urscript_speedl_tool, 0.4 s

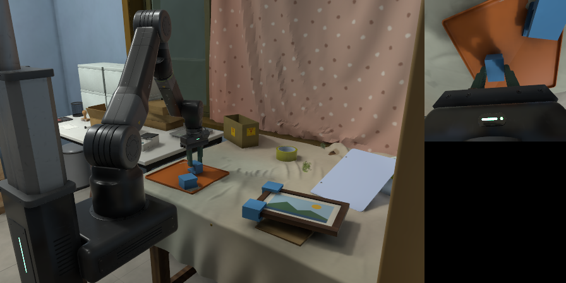R -80 520 1333, 0 100 0, -77 0 -64, 39. Base. Camera 572, -1 31 95, 100 2 0

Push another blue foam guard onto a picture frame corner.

speedl(in_tool([0.085, -0.018, -0.154, -0.01, 0.01, -0.07]), a=5)
rq_move(172)
set_base([0.000, 0.000, 0.000])
